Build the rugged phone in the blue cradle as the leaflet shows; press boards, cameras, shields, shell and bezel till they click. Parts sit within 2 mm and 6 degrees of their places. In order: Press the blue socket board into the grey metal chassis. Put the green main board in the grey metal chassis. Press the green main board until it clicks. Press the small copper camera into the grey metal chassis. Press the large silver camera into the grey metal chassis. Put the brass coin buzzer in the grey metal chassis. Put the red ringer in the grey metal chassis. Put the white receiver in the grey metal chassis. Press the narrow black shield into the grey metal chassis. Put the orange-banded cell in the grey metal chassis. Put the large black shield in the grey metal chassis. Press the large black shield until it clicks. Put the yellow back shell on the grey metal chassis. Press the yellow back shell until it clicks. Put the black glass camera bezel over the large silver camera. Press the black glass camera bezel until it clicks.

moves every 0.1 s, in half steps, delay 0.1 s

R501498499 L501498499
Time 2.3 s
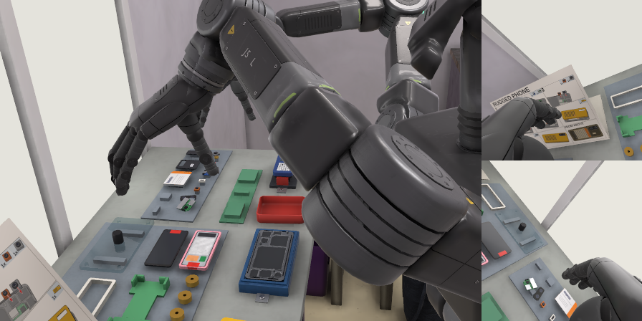C526 R481610528500600500401500487096t515488623i521606624m504606625r487607622l472604602e582560541 L467579404500600500599500513096t515512623i521394624m504394625r487393622l472396602e521554337

B498498503
B492492510
R501498499 B483483520
B474473531
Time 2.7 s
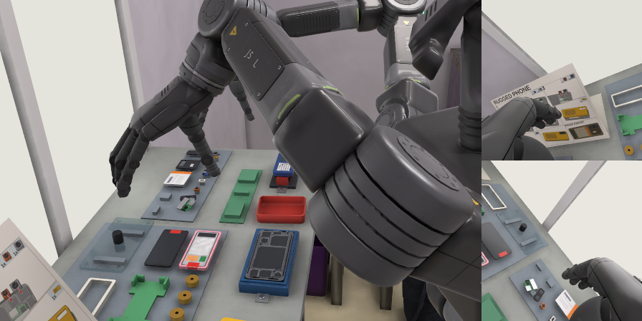C526 R480610527500600500401500485096t515488623i521606624m504606625r487607622l472604602e582560543 L468579403500600500599500515096t515512623i521394624m504394625r487393622l472396602e523554337

B467465540
B462459547
B457454552
B455450556
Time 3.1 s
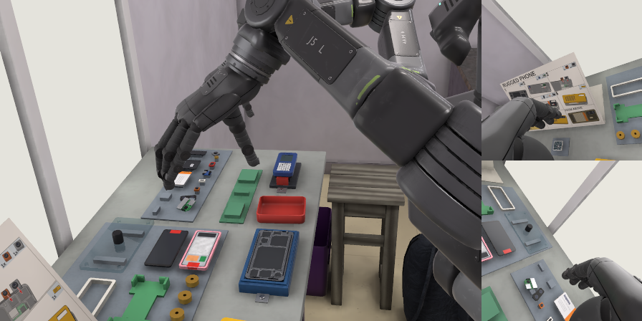C526 R481610532500600500404500473096t515488623i521606624m504606625r487607622l472604602e579560556 L484579408500600500596500527096t515512623i521394624m504394625r487393622l472396602e542553346

B454448559
B455449558
B456452555
B459456551
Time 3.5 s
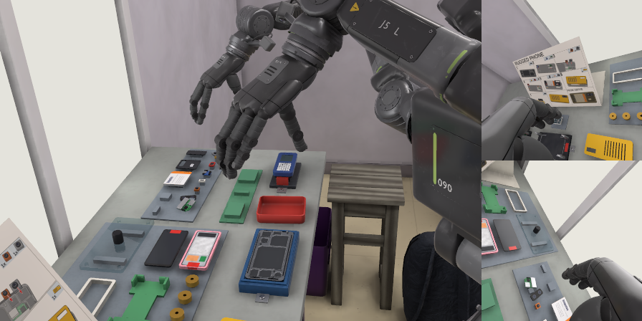C526 R478611537500600500409500458096t515488623i521606624m504606625r487607622l472604602e571560577 L502579415500600500591500542096t515512623i521394624m504394625r487393622l472396602e569554364

B464461545
B471469536
B477476527
B486486517
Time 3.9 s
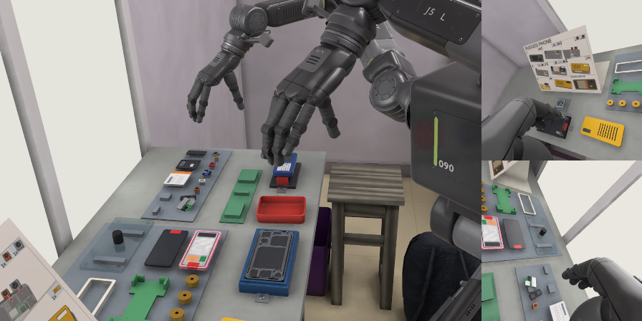C526 R477610540500600500415500447096t515488623i521606624m504606625r487607622l472604602e563560592 L515578422500600500585500553096t515512623i521394624m504394625r487393622l472396602e590554380

hold
hold
hold
L500500497
